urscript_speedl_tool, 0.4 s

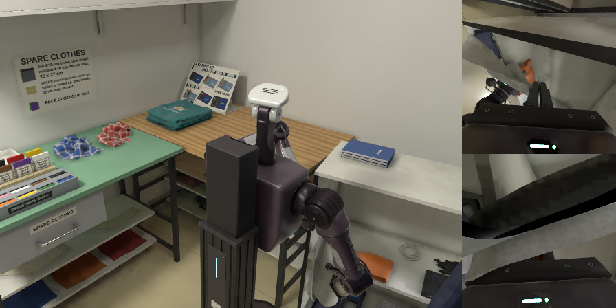R 590 1206 1410, 39 17 91, 7 -99 15, 11. L 421 990 1384, 65 62 43, 42 -77 48, 4. Base. Camera 1661, 1 43 90, 100 -2 0

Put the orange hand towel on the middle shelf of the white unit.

speedl(in_tool([0.009, -0.009, 0.001, 0.00, 0.00, 0.00]), a=5) # right
rq_move(243) # right
speedl(in_tool([0.003, -0.008, 0.003, 0.00, 0.00, 0.00]), a=5) # left
rq_move(250) # left
set_base([0.000, 0.000, 0.000])
